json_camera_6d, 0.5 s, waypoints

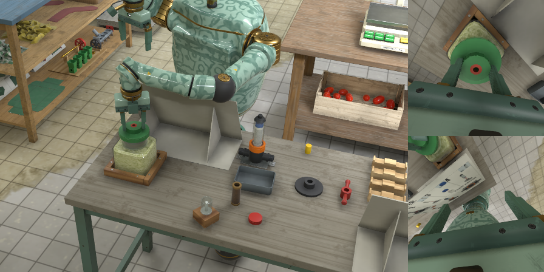R -238 -328 1855, -3 81 59, -78 -39 49, 110. L -235 -35 1788, -3 80 60, 98 -9 16, 53. Base. Camera 2009, 3 -81 -59
{"right": {"position": [-0.238, -0.328, 1.855], "rotation": [-0.623, 0.448, -0.641, -0.782, -0.385, 0.491], "gripper": 0.110}, "left": {"position": [-0.235, -0.035, 1.788], "rotation": [-0.181, -0.592, 0.786, 0.983, -0.089, 0.160], "gripper": 0.053}, "base": [0.000, 0.000, 0.000]}

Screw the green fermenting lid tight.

{"right": {"position": [-0.238, -0.328, 1.855], "rotation": [-0.624, 0.448, -0.641, -0.781, -0.385, 0.491], "gripper": 0.110}, "left": {"position": [-0.236, -0.035, 1.786], "rotation": [-0.199, -0.585, 0.786, 0.979, -0.087, 0.183], "gripper": 0.078}, "base": [0.000, 0.000, 0.000]}
